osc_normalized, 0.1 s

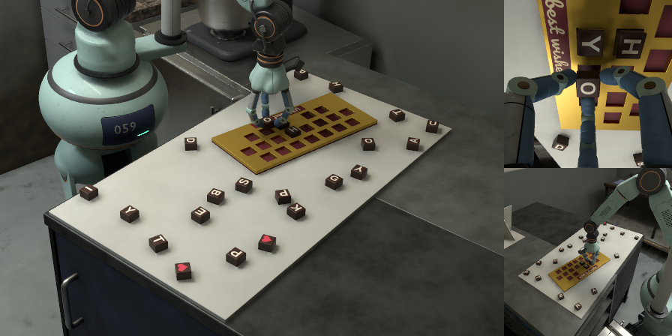R 387 228 976, -1 1 -100, 92 -40 -2, 30, tips 0 -23 146, 21 12 146, -19 11 146. Base. Camera 1744 -713 1962, -69 46 -56, 54 84 3

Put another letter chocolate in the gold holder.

[0.002, -0.002, -0.006, 0.006, -0.005, -0.008, 0.79, 0.000, 0.000, 0.000, 0.000, 0.000, 0.000, 0.000, 0.000, 0.000, 0.000, 0.000, 0.000]
